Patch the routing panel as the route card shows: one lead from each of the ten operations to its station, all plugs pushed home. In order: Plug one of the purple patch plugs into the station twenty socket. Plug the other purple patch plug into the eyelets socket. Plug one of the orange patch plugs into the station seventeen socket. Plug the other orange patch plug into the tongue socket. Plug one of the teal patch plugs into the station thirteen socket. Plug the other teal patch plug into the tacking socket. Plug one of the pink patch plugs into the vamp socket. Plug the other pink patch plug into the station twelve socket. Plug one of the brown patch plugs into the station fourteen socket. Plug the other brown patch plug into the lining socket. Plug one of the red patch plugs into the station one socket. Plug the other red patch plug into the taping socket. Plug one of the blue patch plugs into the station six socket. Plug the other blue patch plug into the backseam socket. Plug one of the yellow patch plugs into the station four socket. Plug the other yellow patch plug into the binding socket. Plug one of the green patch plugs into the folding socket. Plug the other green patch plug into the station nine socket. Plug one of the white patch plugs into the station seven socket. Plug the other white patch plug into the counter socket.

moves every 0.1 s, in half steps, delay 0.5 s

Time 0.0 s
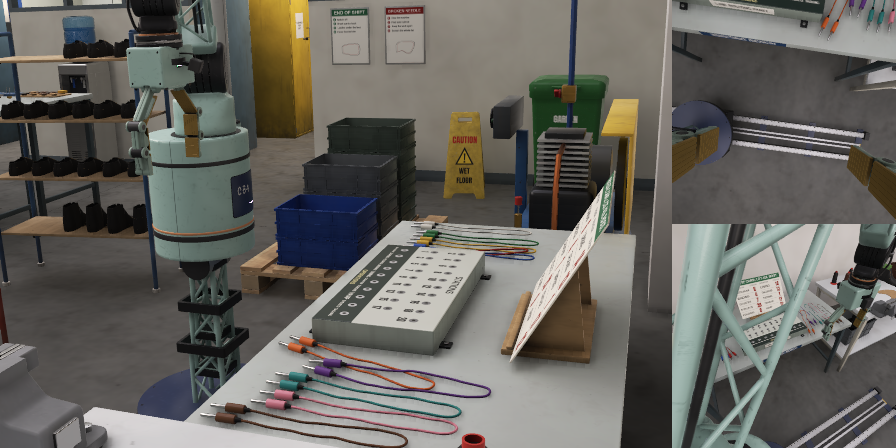C515 R413578661500600500466500406176e409404738

hold
B500498500
B500491500
B500482500
B500472500
B500464500
B500456500
B500450500
B500444500
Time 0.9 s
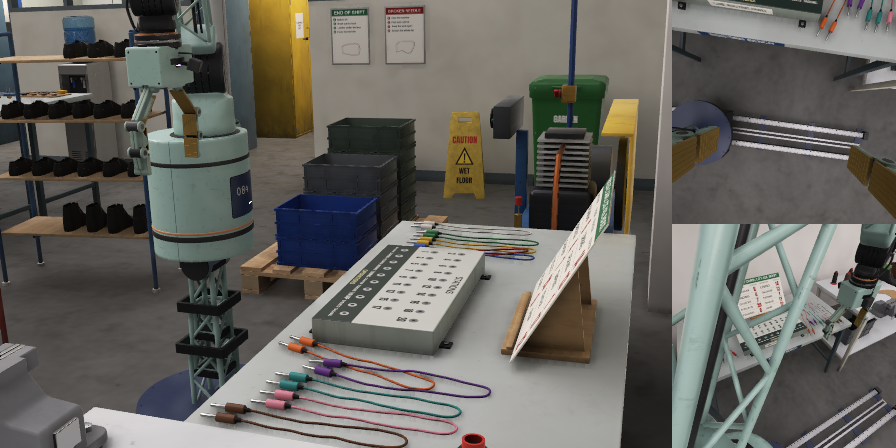C515 R412578659500600499466499406176e408404737

B500441500
B500438500
B500436500
B500435500
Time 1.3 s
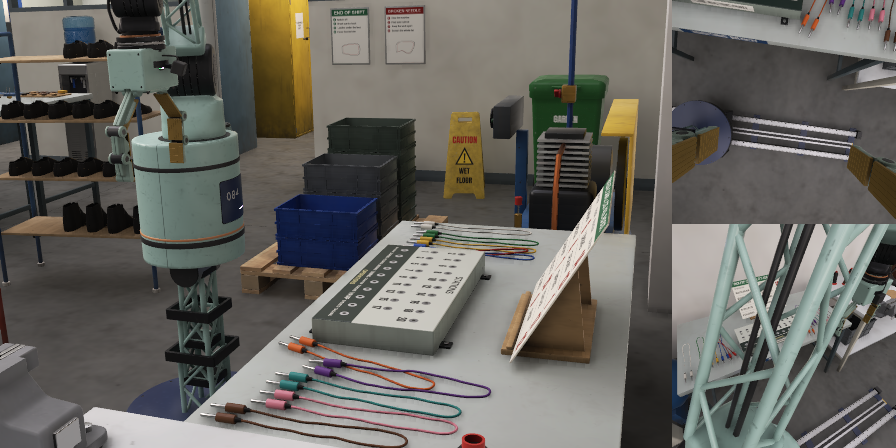C515 R406578644500600499466499406176e403404723

B500435500
B500437500
B500441500
B500446500
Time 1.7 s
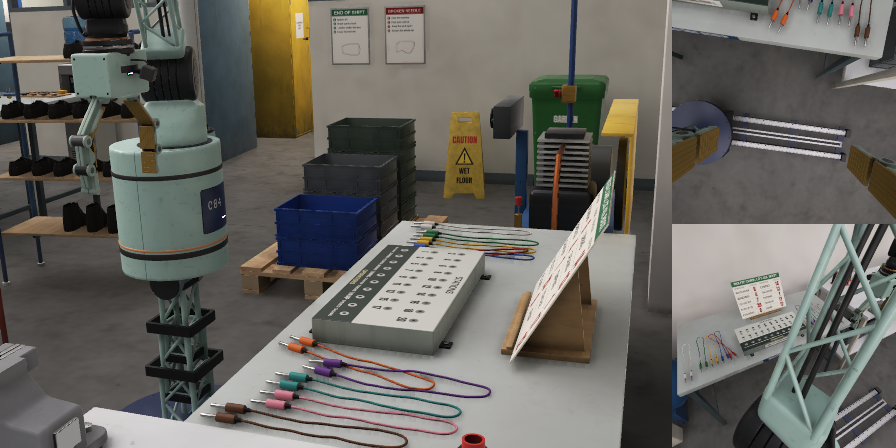C515 R396578615500600500466500406176e392404692

B500451500
B500458500
B500465500
B500474500
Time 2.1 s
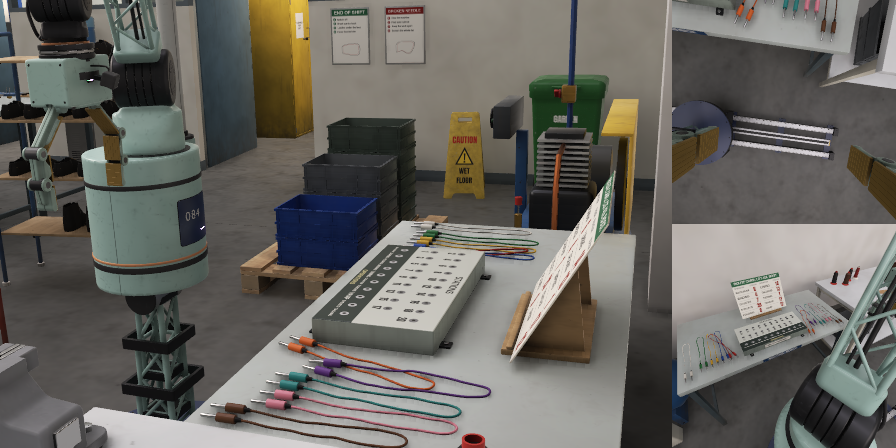C515 R387578589500600500466500406176e382404666

B500483500
B500492500
hold
hold
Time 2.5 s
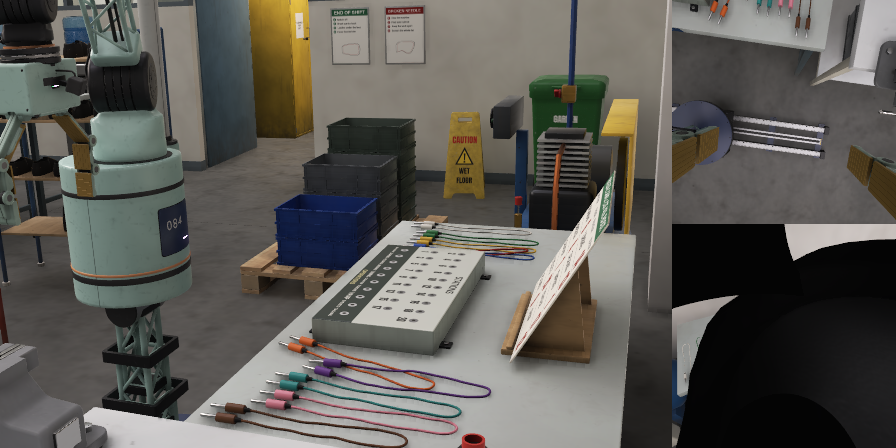C515 R381578573500600500466500406176e377404652

hold
hold
R526506504504500500460
R555512506510500502460
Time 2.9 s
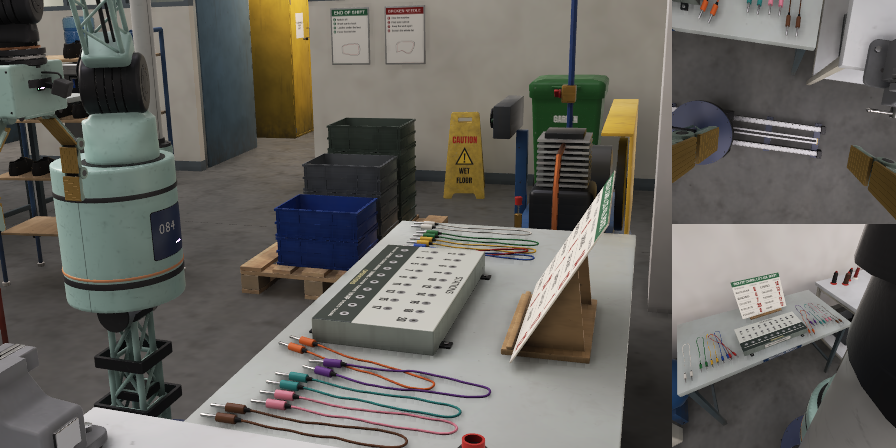C515 R379578567500600500466500406176e374404644

R581520507514500503460
R594524512516500502460
R600526513518500503460
R605526512518498505460
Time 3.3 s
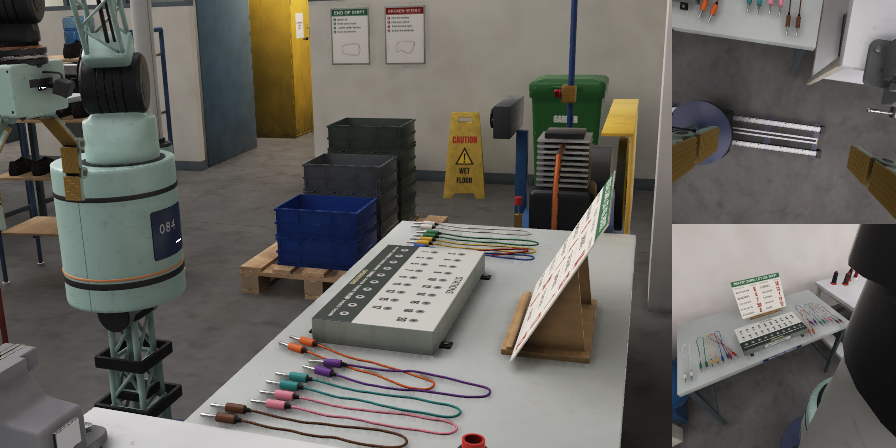C515 R379578568500600500466500406176e374404645

R604526514515498506460
R601524515515498506460
R602524513514498508460
R603526512512496507460
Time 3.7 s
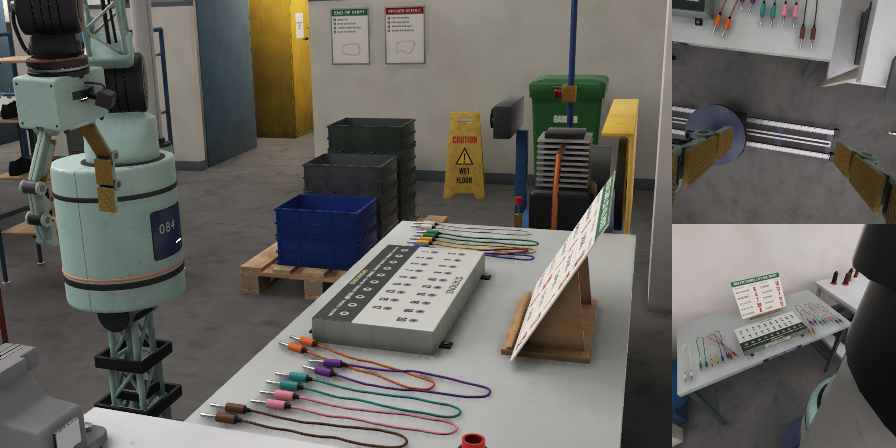C515 R400583570497599512465511407134e388411636

R602526513512496509460
R599526515511496511460
R602526513509496510471
R601526515506496511500
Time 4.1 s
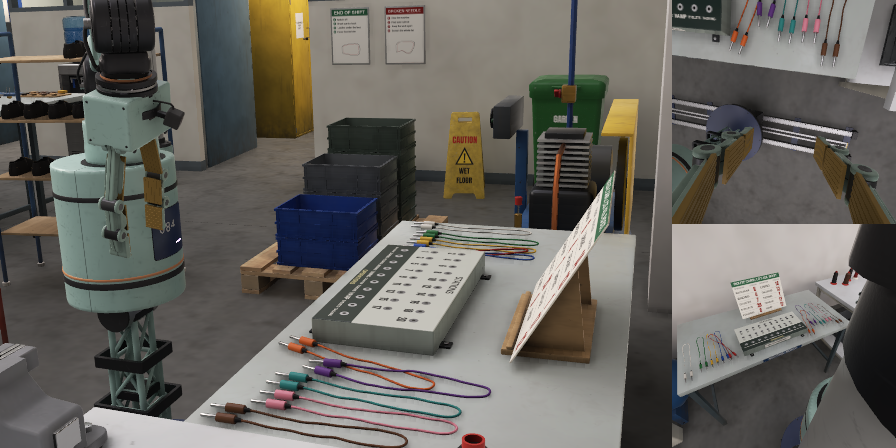C515 R419588572491597522466518408086e400418631

R601526515506494513500
R601528515503494514500
R599526517501494513500
R599526517499494513500
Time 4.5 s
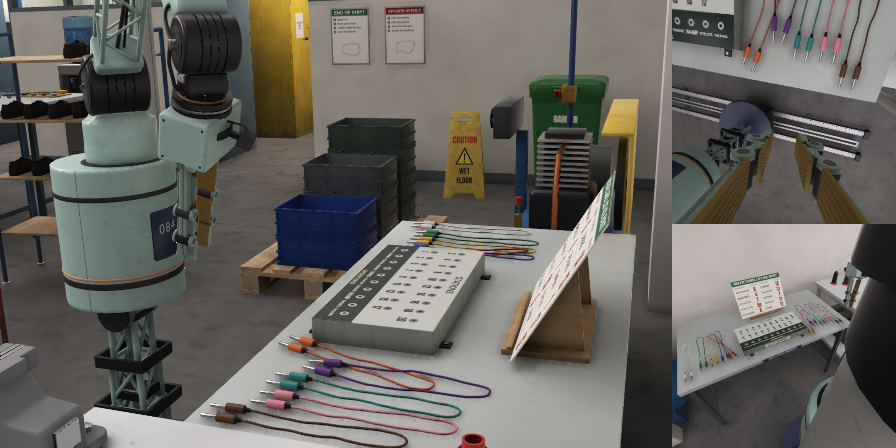C515 R442593575481593530467523408028e419429625

R601526515499494515500
R601528517498494516500
R594538517496494516500
R587550514494494517500
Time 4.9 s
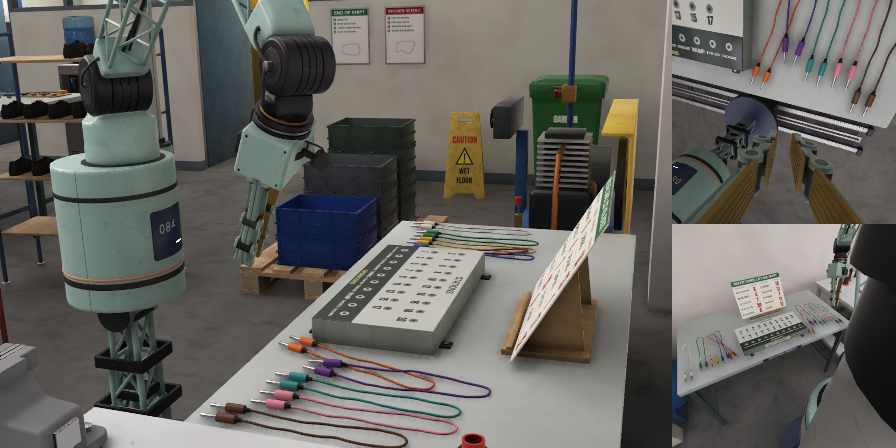C515 R464598578469589532468522408021e439442623

R569572509495496519500
R548588508496500522500
R525600503495502524500
R510602502495502524500
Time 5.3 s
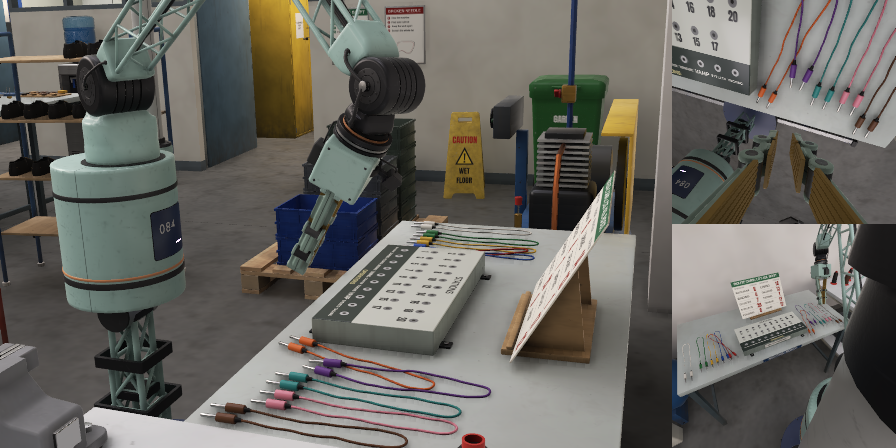C515 R488605582455584529471517406021e464461626

R502594501494500521500
R500580500495500519500
R500560500495500513500
R498544499495500507500
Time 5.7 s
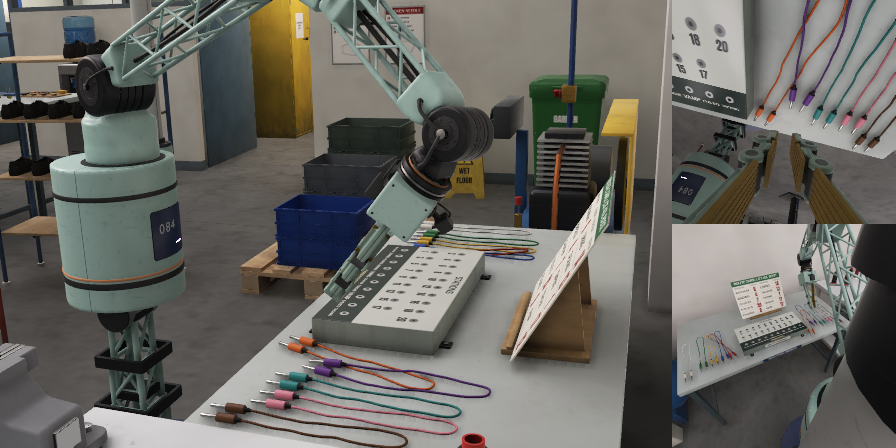C515 R500619584443578527469510405021e478479627

R496520499
hold
hold
R500500500
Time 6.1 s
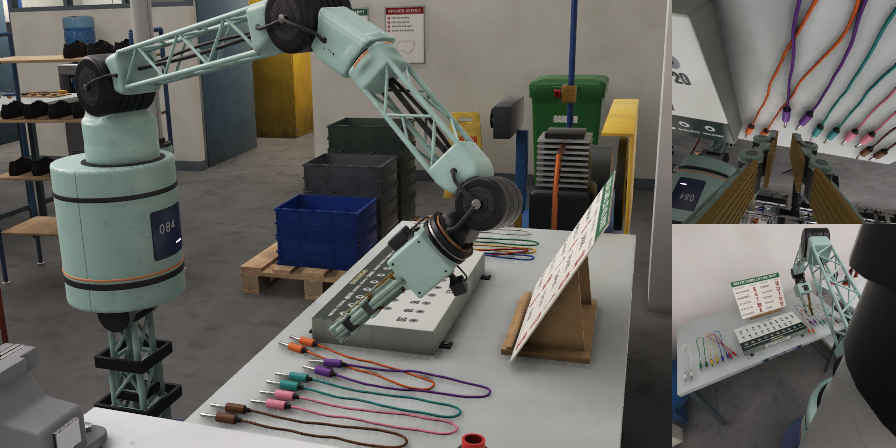C515 R501638584431568526467502406021e488507625

hold
hold
R496514505505494515500
R491528512510490530500
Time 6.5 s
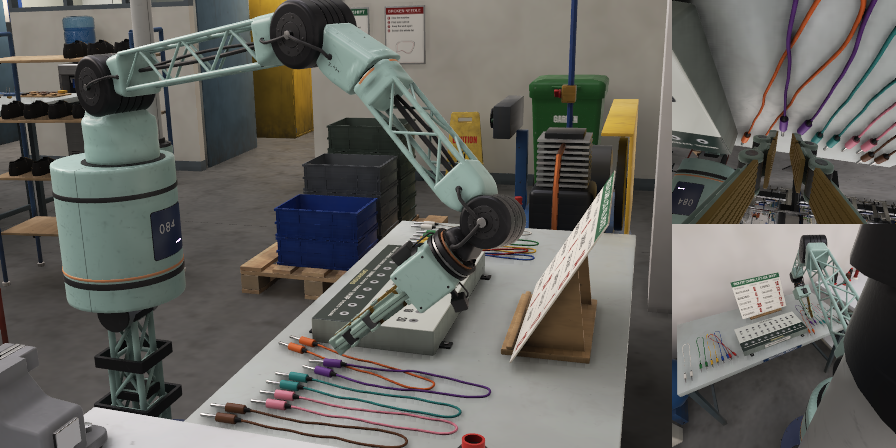C515 R501642584430567524467500406021e490514625

R491542512509492531500
R486538508506494524500
R490530503503496514500
R495520502
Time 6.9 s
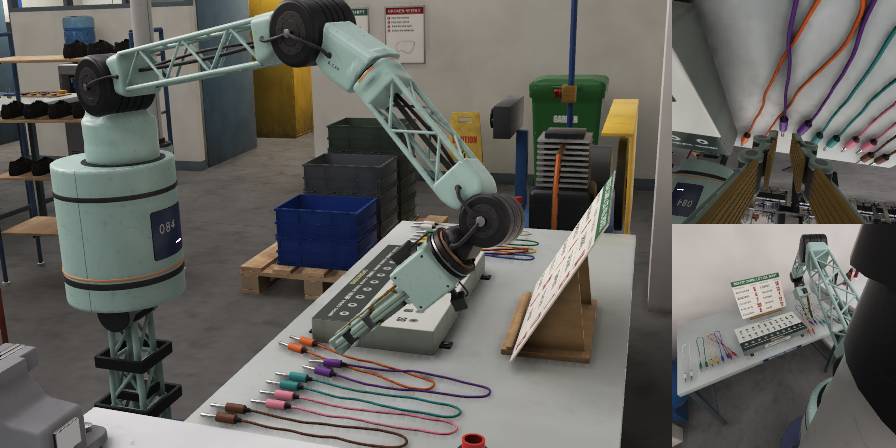C515 R500642584429566524468500405021e490513625

hold
R497506501
R497506501499498502480
hold
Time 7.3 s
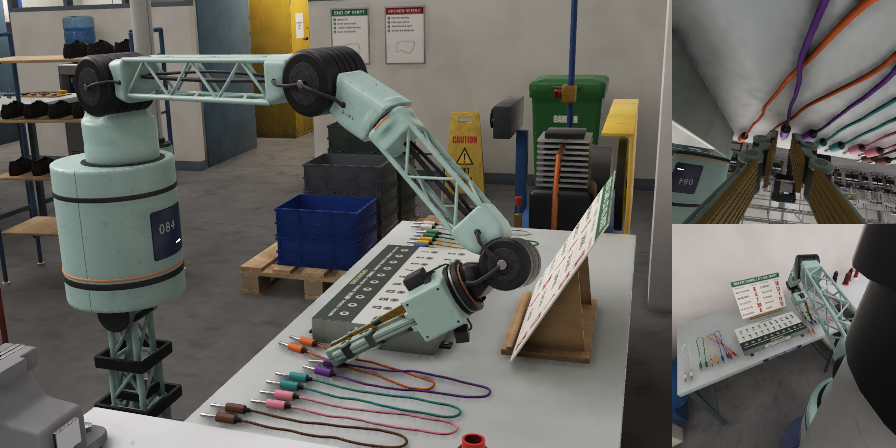C515 R499650586417551524472501404021e495538627

hold
hold
hold
hold
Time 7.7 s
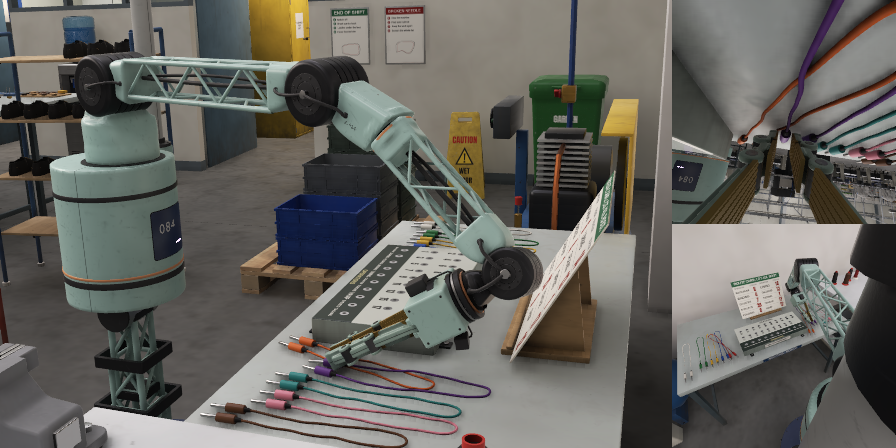C515 R498651586417550524473500404021e495540627

hold
R496480499497500490500
R496454500494500483500
R495438502492500476500
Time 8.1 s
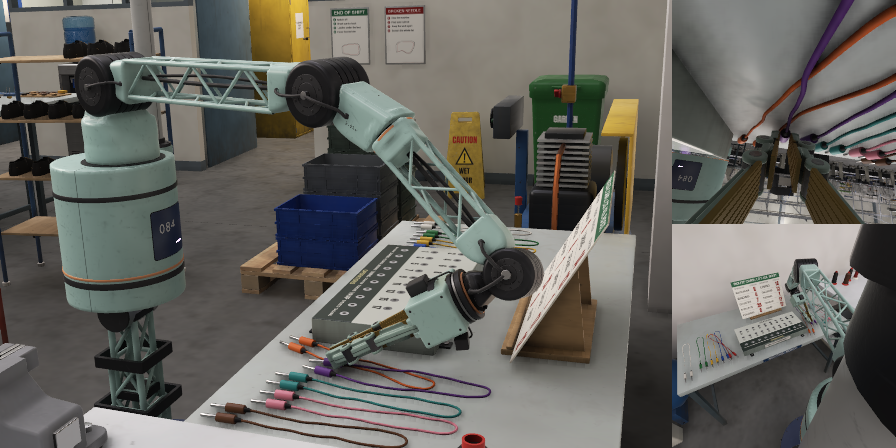C515 R498651586416549523473500404014e495540627

R496438500491500473500
R496438500490502475500
R495436502490504475500
R495436502491504473500
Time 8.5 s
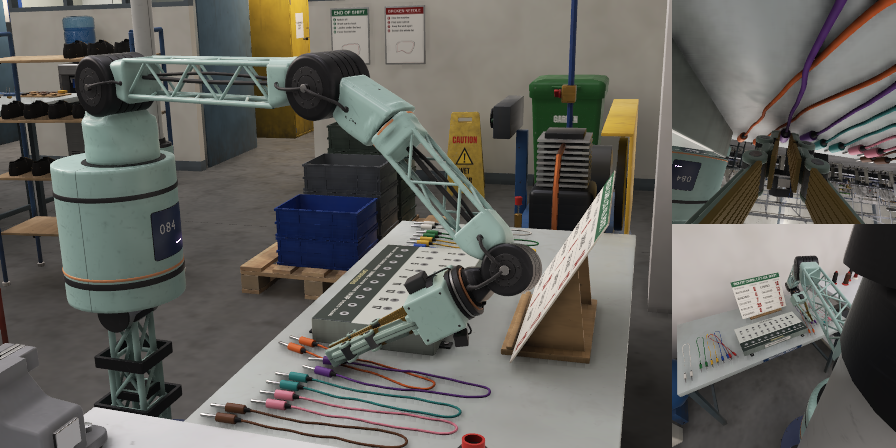C515 R498648586417552522474500403014e495537627

R495434502489502472500
R494434504487502472500
R495434507487504473500
R501432509485502471500
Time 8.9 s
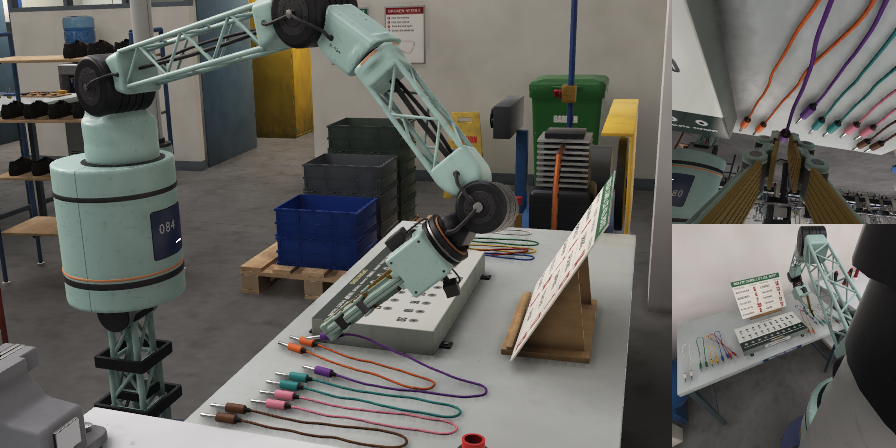C515 R496635587427567518474497403014e491505629

R511432515484500468500
R521438523482498468500
R532452527482498468500
R542466531485496466500
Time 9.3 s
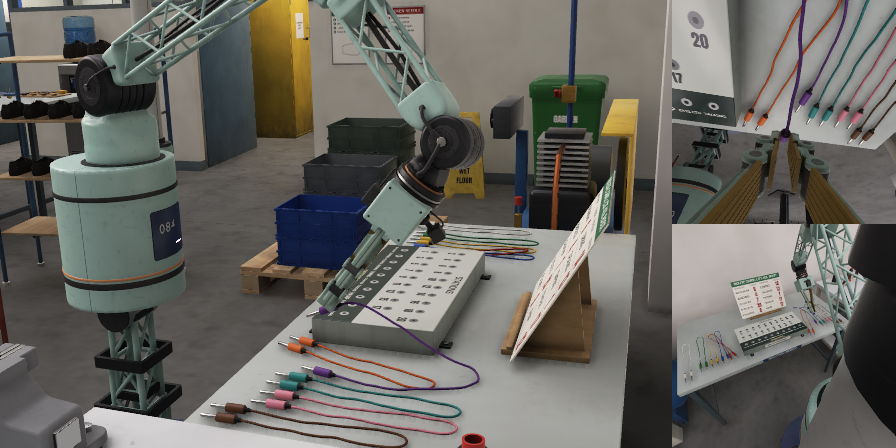C515 R495622588442581511472493404014e481475633

R549478534486496465500
R550486536486494465500
R553492535486494463500
R553494535489494462500
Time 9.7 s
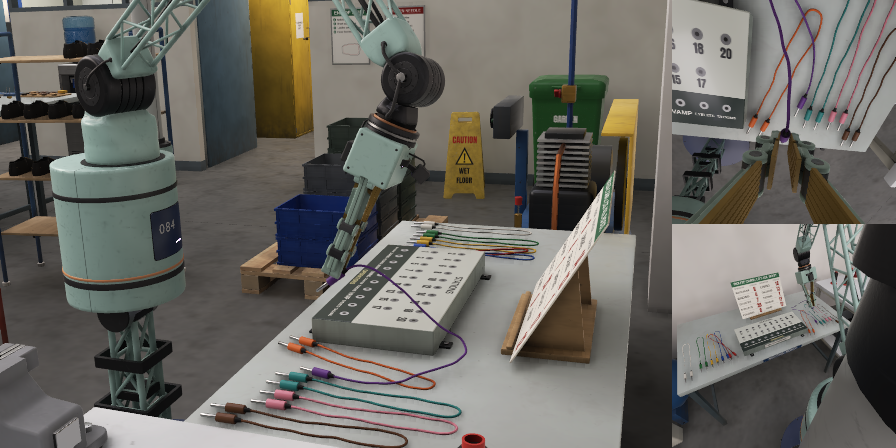C515 R498608592462593499471487405014e470447644

R553496535489494462500
R554500533492494460500
R554508533494494459500
R549524528498494461500
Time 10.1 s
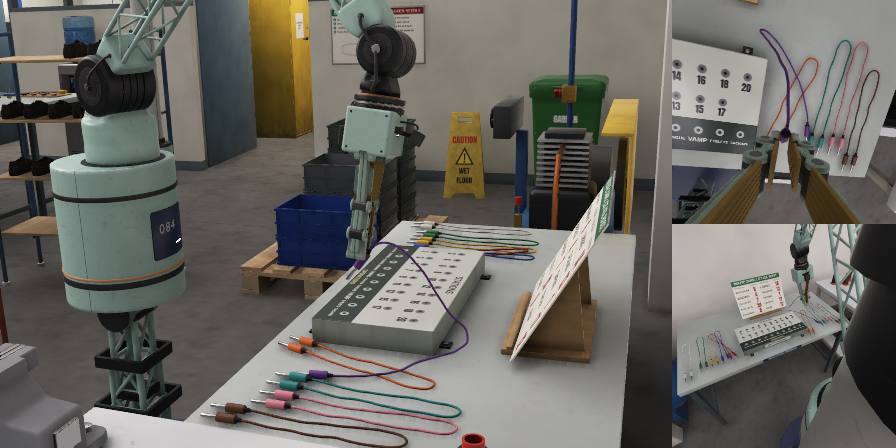C515 R509604599486598486471482406014e463431656

R537550521503496465500
R524570516507498466500
R505582515508500469500
R495572502511502472500
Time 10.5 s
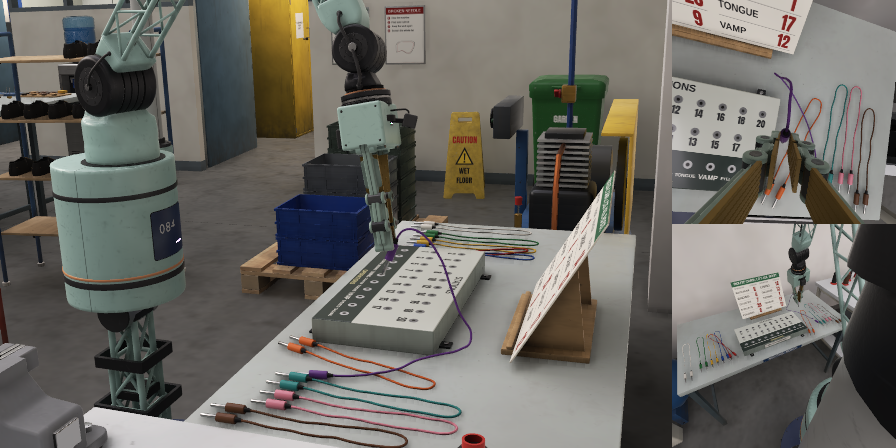C515 R521604607514596477469482407014e458423664

R491560496512502481500
R494544498
R496522499503500497500
hold
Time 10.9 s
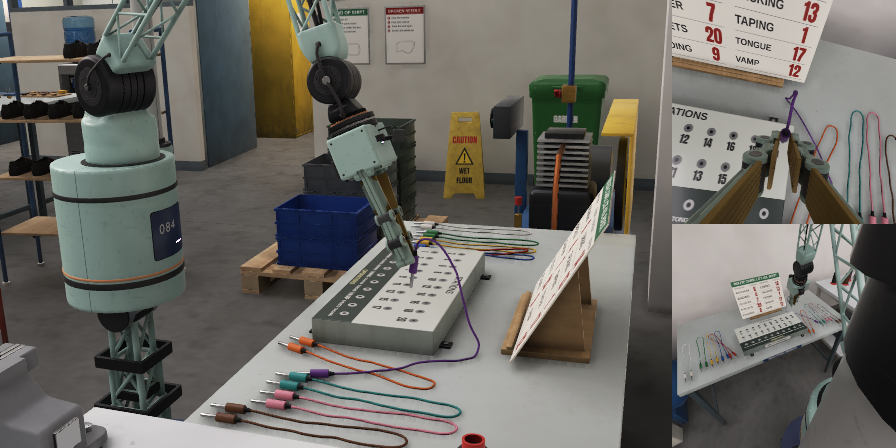C515 R528616611540589479467492406014e461431656

hold
R500500500
hold
hold
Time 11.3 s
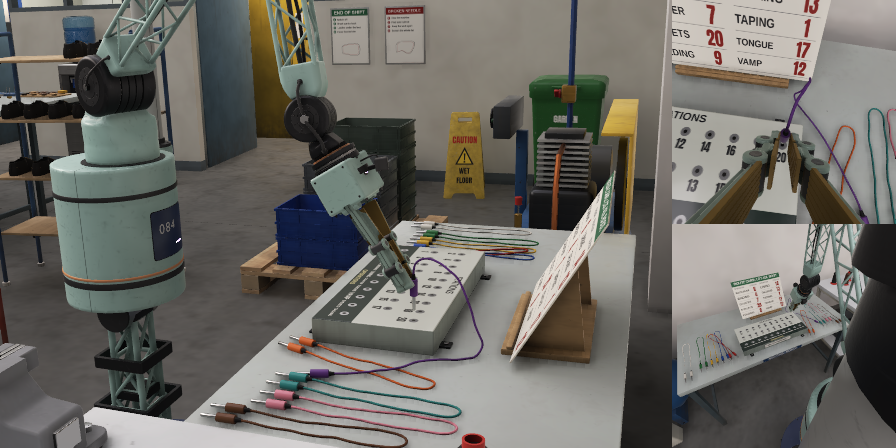C515 R527625611547586483466500406014e463438647

R498514499
R498526499
R501530498
R498524499
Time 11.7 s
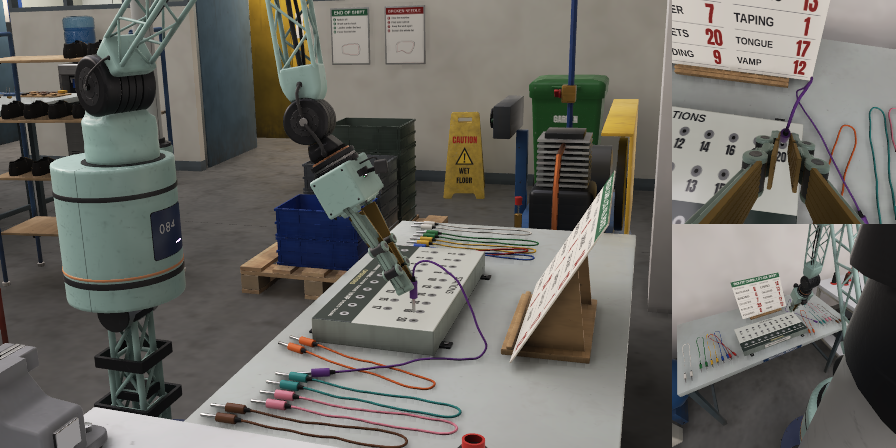C515 R527625610548586483466500406014e463439646

R498522499
R500520500
R499522502
R499528502
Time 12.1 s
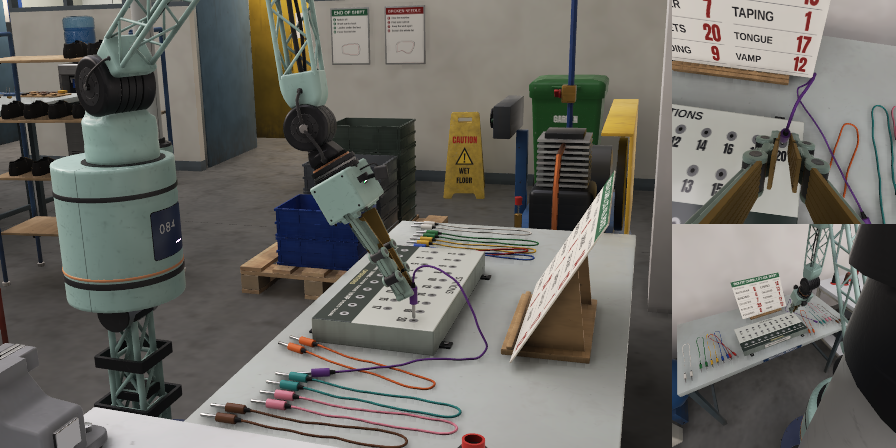C515 R527629610547586483466500406014e464441645

R500526500
R498526499
R500526500
hold
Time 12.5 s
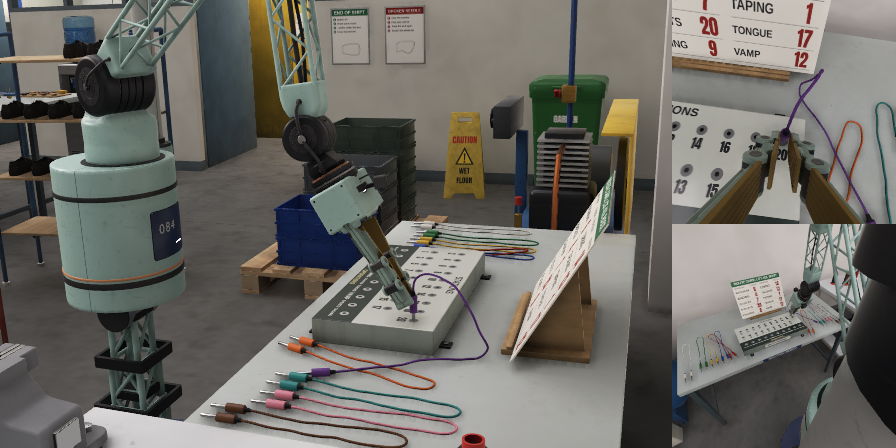C515 R527633610548586483466500406014e466445643

R498506499
R498498499
hold
R500498500
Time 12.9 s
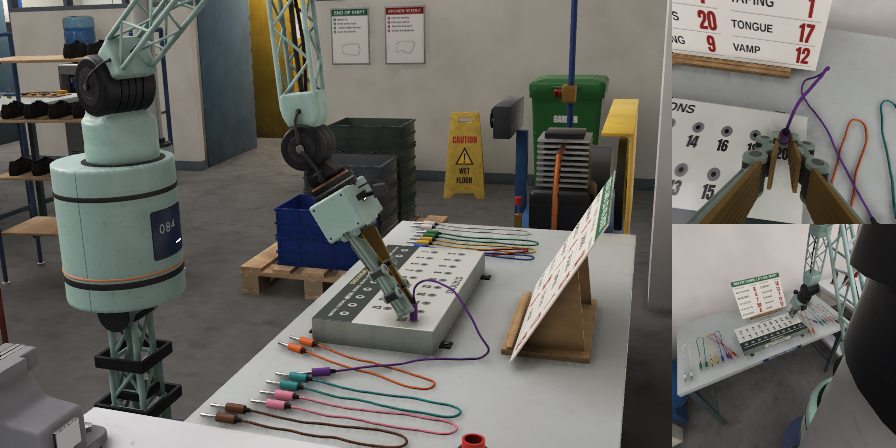C515 R527637610549586483466501406014e468449641

hold
hold
R498498499500500500510
R498498499498500499507
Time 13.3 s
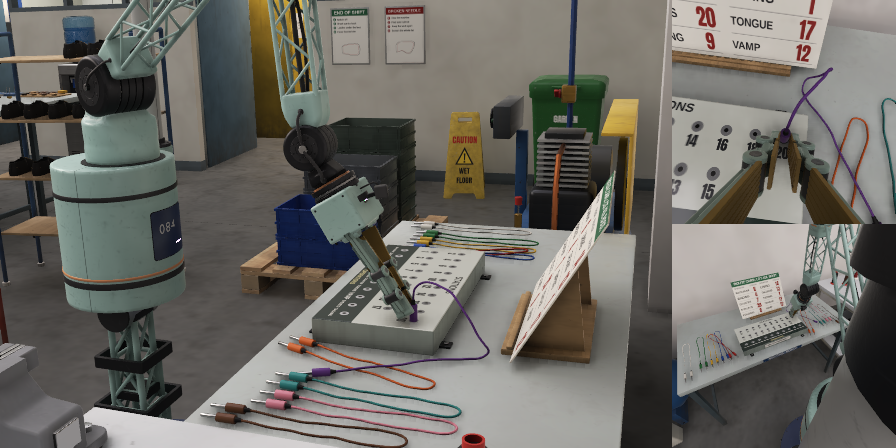C515 R527637610547586483466500406014e468449641

hold
hold
hold
hold
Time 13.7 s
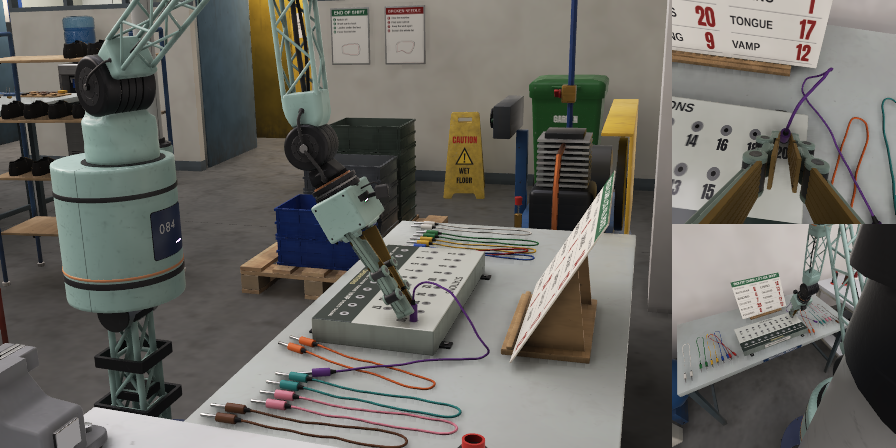C515 R527637610547587483466500406014e468449641

R495488502499500502500
R487466506497498507500
R484442507496496516500
R491426507492492527500
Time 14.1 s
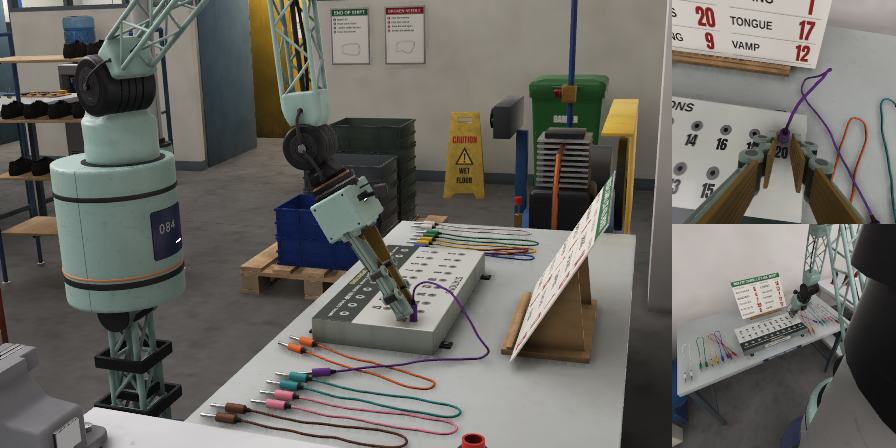C515 R527637610548586483466500406021e468448641

R496414500491490535500
R495408496492490538500
R485420477493492540500
R470444456497496542500
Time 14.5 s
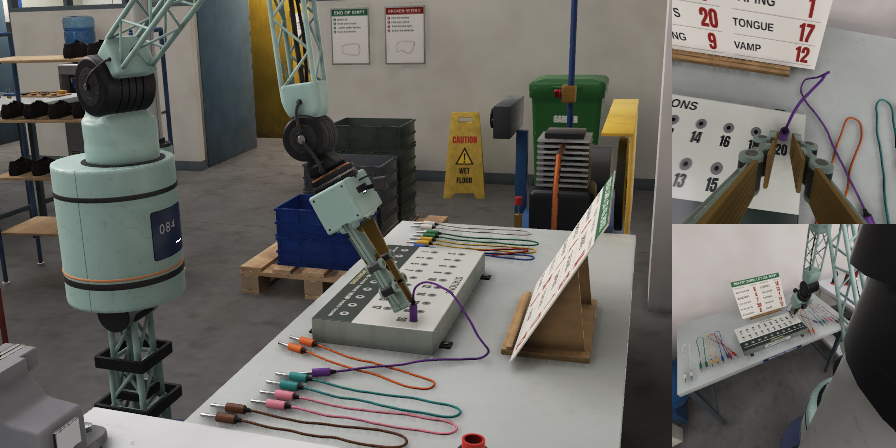C515 R525632611545588482467497406021e467445644

R456470440501500541500
R446494439504500540500
R448510439504500540500
R448514439506500541500
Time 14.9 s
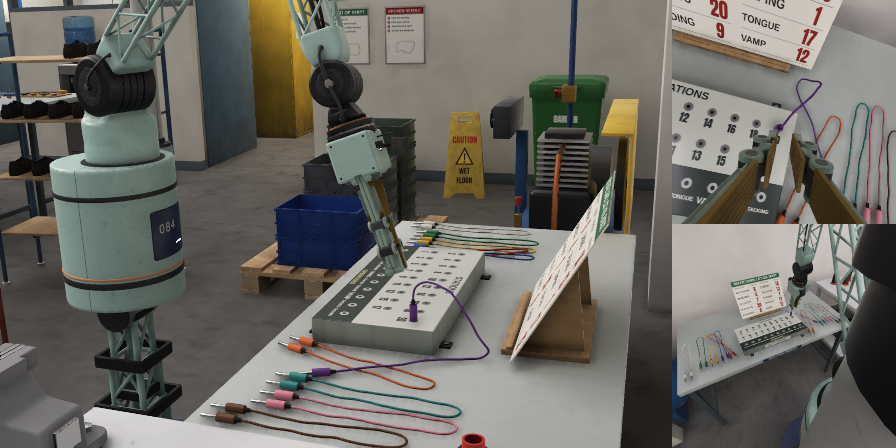C515 R523614611525595479477485404021e462429658

R448516439506498541500
R448520439506498541500
R452528445506498541500
R459540450508496540500
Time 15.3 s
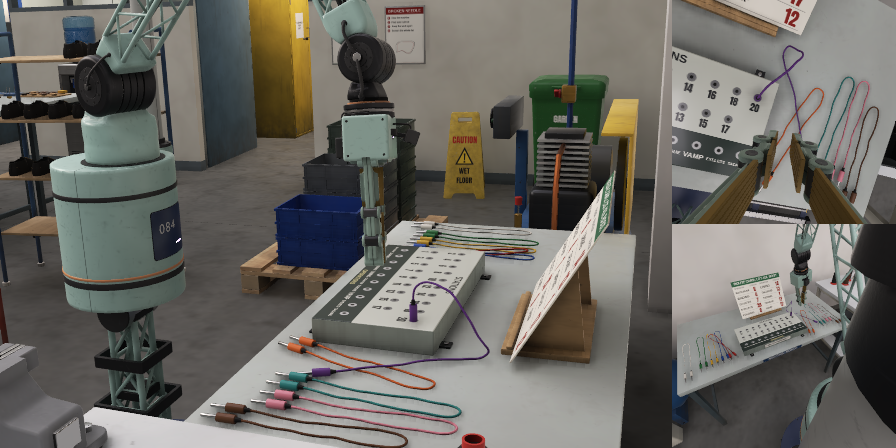C515 R513609599498598482483482403021e461428658

R468554460508494540500
R479564471508492540500
R489570483506490539500
R495572492505488536500
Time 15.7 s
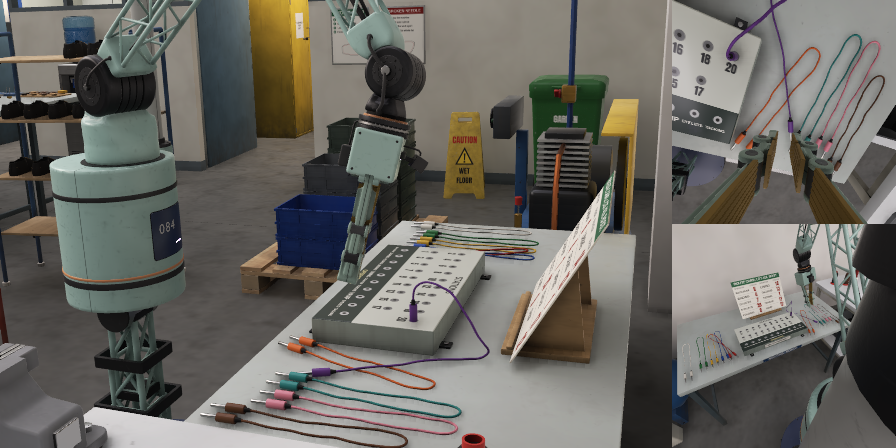C515 R502612587471595489489485402021e466441648

R501570498506486534500
R503564499505486532500
R503552499501490524500
R500540500501494515500
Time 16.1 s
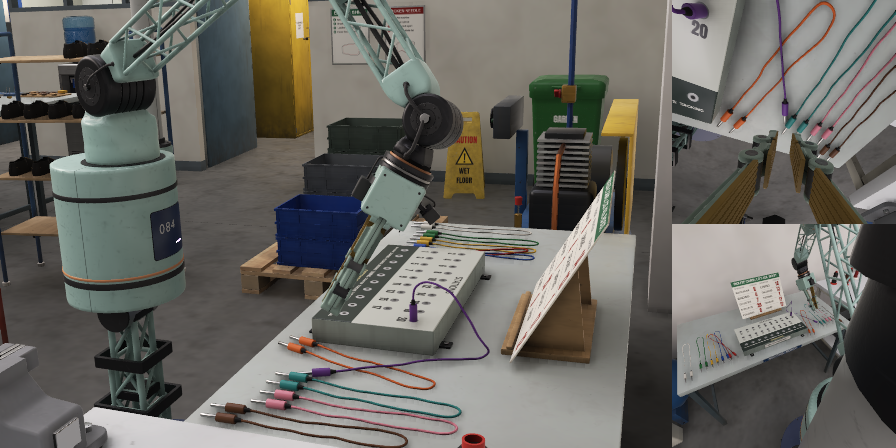C515 R496625579444583496498494400021e481470636

R500528500499496508500
hold
hold
hold
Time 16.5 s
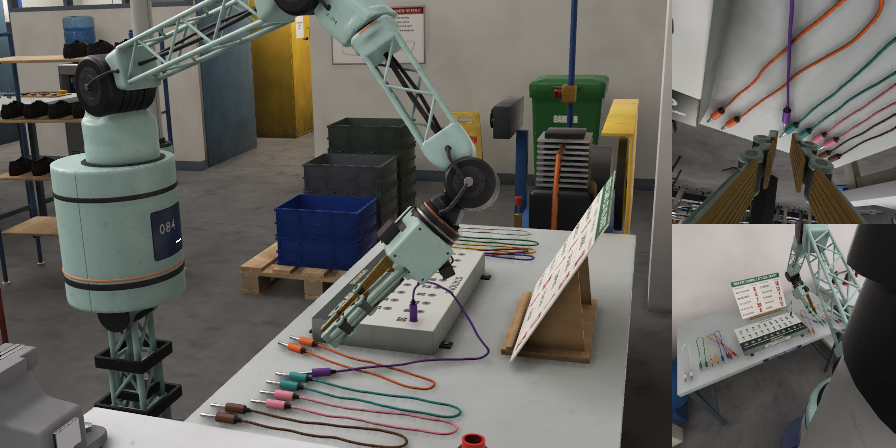C515 R496638579428569495506500400021e492496634

R496516500498500516500
R489530500497502531500
R487544499499502532500
R484538498498502523500
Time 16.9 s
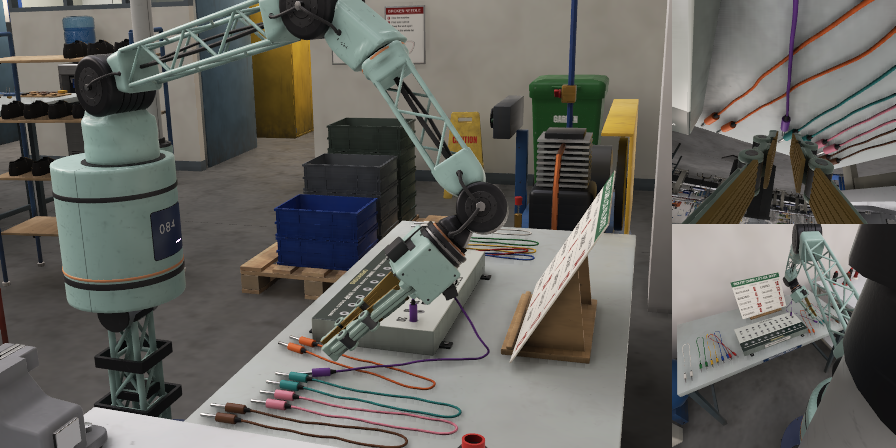C515 R496642579426567494508500400021e494501634

R489530500498500512500
R496520500
hold
R498504499
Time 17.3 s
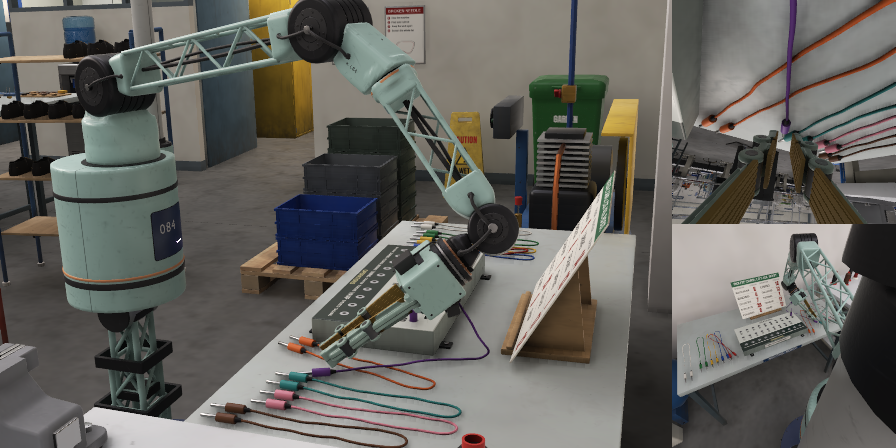C515 R495647579416555495506501400021e498518634

hold
R500500500500500500490
R500500500500500500479
hold
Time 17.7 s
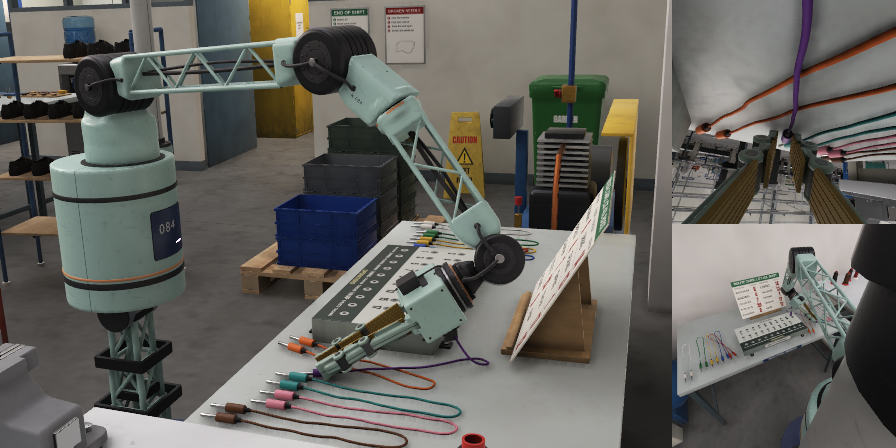C515 R493651579414550495506500400021e499526633

hold
hold
hold
hold
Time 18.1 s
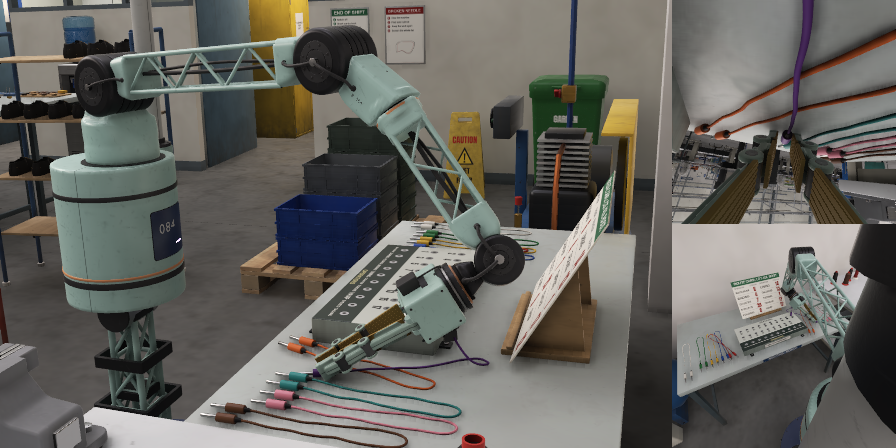C515 R493651579414550495506500400021e499526634

hold
R500478500500500494500
R498454499499502485500
R496436500499504476500
R494432498499504470500
R494428498498506467500
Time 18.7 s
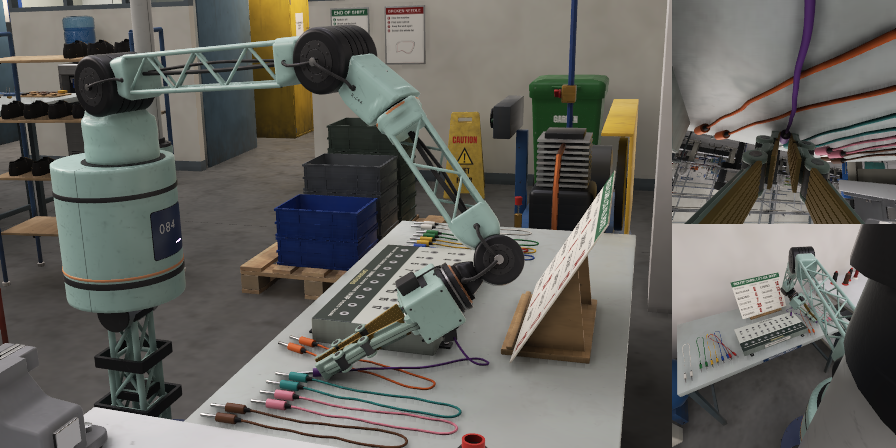C515 R493651579414550495506500400014e499526634

R494428500497506469500
R494430500497506469500
R493430502497506469500
R492428505495506468500
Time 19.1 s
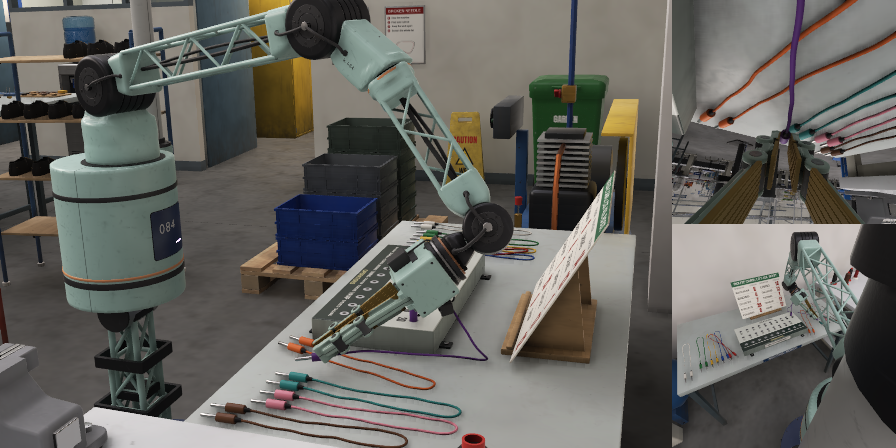C515 R492640579422562493506497400014e494502634

R496428516495504468500
R499432525493504467500
R505440538494502466500
R510450553496500466500
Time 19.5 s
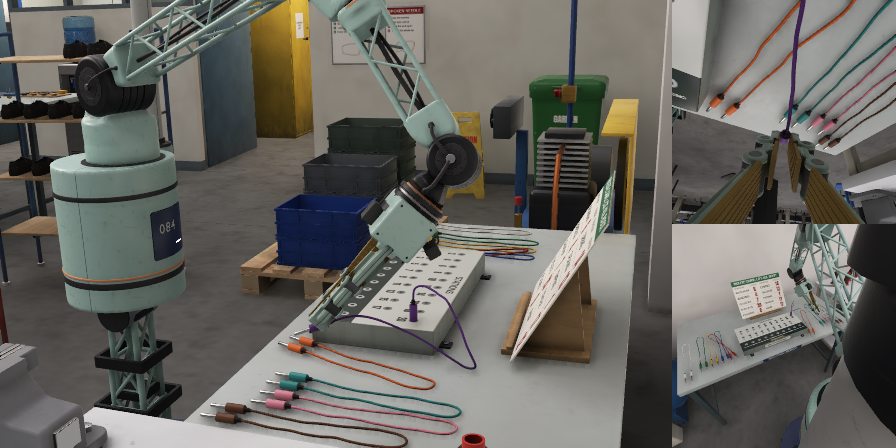C515 R491625579438578493502492400014e482472636

R514466565497498464500
R517480573497498464500
R516486577499496463500
R517490577501496464500
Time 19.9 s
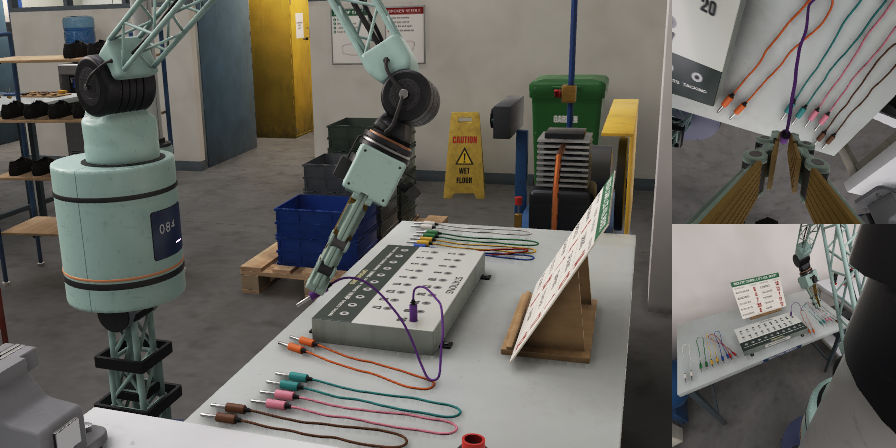C515 R490612583455589488498486401014e471451642

R516492577502498462500
R516496577502498462500
R514498576503496465500
R514500574504496463500
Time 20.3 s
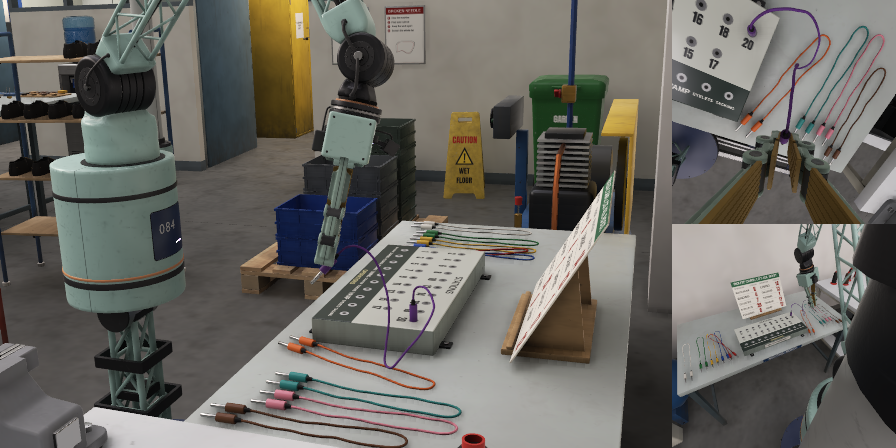C515 R494605599483597482496481402014e457426658

R513508567506498468500
R507522554506500474500
R504544557506500479500
R506542541507502477500
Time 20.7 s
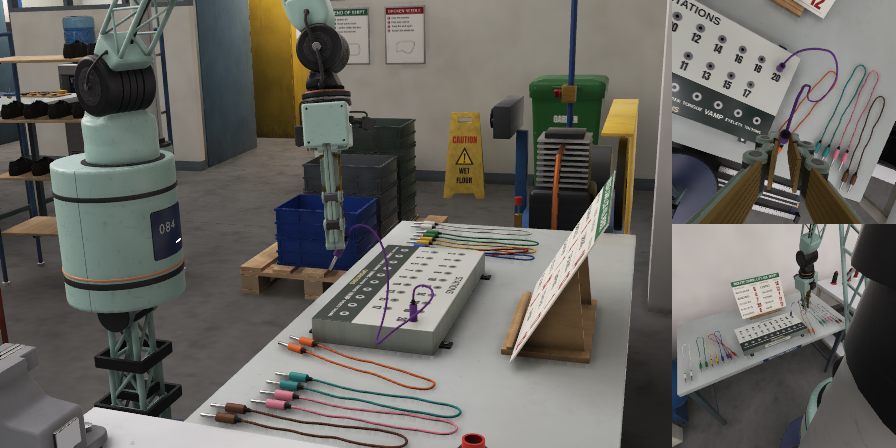C515 R497604614506598479493480402014e451418665

R502558535511504472500
R500576523516506470500
R495572509515508473500
R491558501512508479500
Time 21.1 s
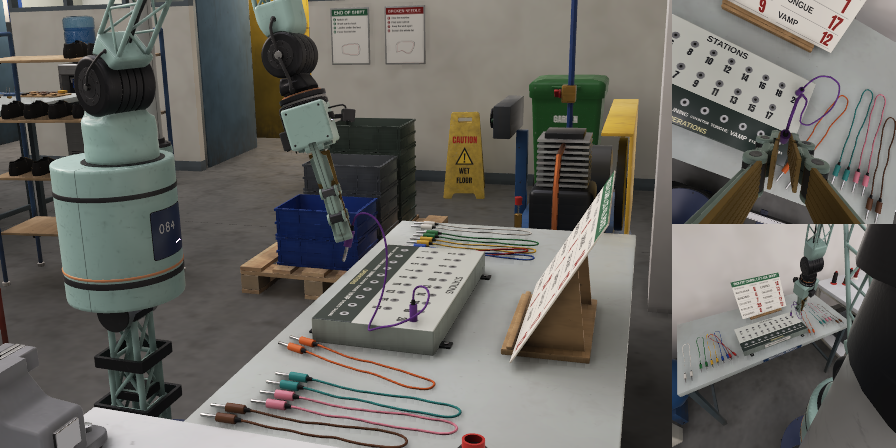C515 R500606628529594482490484402014e447414667

R494546498509506488500
R497532497506502496500
R498514499
hold
